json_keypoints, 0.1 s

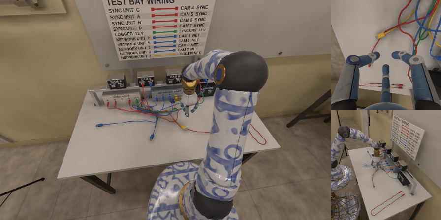R 483 -57 926, -7 -8 -99, 92 -39 -3, 32, tips 0 -24 147, 21 12 147, -21 13 147. Base. Head -8 50. Camera 16 140 1525, 64 -9 -77, -14 -99 0
{"arm": {"points": [490.9, -47.1, 1045.4, 458.6, -46.9, 926.9, 506.8, -67.3, 925.3], "thumb": [0.0, -23.8, 146.6], "index": [21.0, 12.0, 146.5], "middle": [-21.1, 12.5, 146.7]}, "base": [0.0, 0.0, 0.000], "head": [-0.140, 0.872]}

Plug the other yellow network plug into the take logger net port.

{"arm": {"points": [495.4, -26.9, 1026.3, 459.4, -24.4, 908.9, 501.5, -55.6, 907.0], "thumb": [0.0, -23.6, 146.6], "index": [21.7, 12.3, 146.4], "middle": [-20.8, 12.4, 146.6]}, "base": [0.1, 0.0, 0.000]}
